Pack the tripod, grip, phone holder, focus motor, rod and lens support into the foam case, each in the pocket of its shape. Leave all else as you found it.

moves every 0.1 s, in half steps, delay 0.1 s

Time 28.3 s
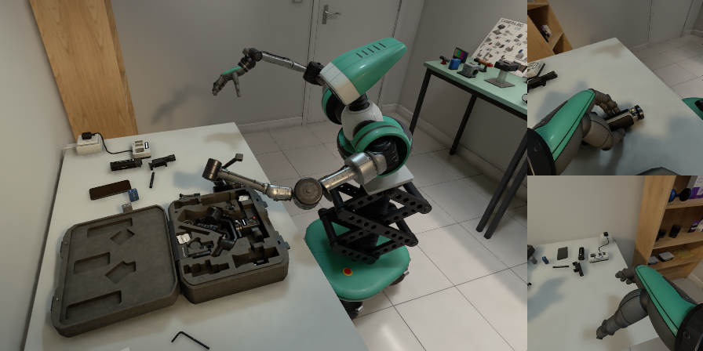C535 R458657637487579440402500522096t515488623i521606624m504606625r487607622l472604602e566649685 L473710531540591514534500406028t515473623i523429625m506430624r490459560l479460554e539679479

L500422500r500499497l500499498e492464494
L500412500t503477492i499514496m500512496e491458496
L501414498t503473490i498515496m500513495r499499498e490460500
L502422501t504470489i498517496m500515495l500499499e491464506
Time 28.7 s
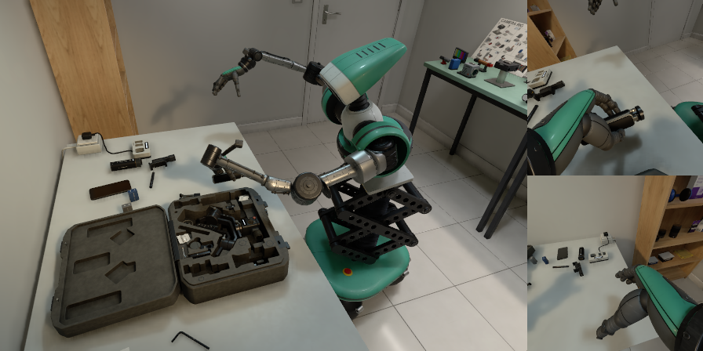C535 R458657637487579440402500522096t515488623i521606624m504606625r487607622l472604602e566650685 L473695530540591514534500406029t515474624i524430625m506430624r490458557l479459552e537672478

L502442501e494472505
L500464500
L500484500
hold
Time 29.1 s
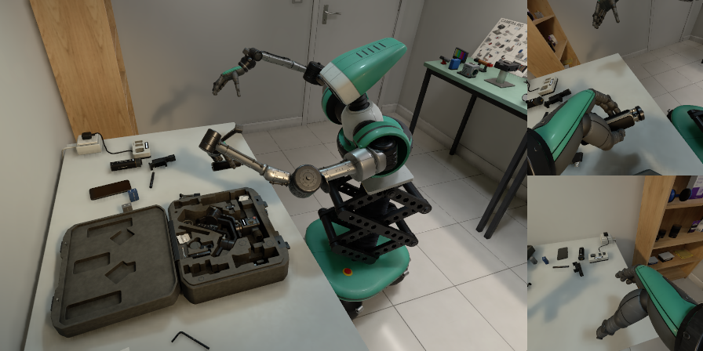C535 R458657637486579440402500522096t515488623i521606624m504606625r487607622l472604602e566649685 L473683530540591514534500406028t515474624i523430625m507430625r490457556l478458551e535666479

hold
hold
B501494505
B502484515
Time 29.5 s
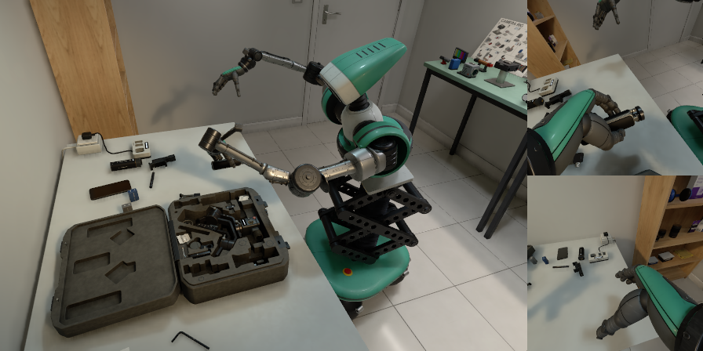C535 R458657637487579440402500522096t515488623i521606624m504606625r487607622l472604602e566649685 L473682531540591514534500406028t515474624i523430625m507430625r490457556l478458551e535665479

L499498502500500500500 B504472526
B506462534
L499498504 B508453542
B509446550
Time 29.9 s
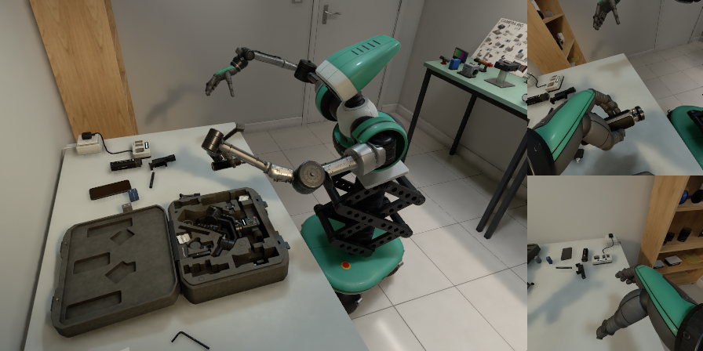C535 R449657636492579439401500514096t515488623i521606624m504606625r487607622l472604602e555649692 L473682531538591518542500409028t515474624i523430625m507431625r490457556l478458551e538665484

B511441555
B512437558
B512435560
B512436560
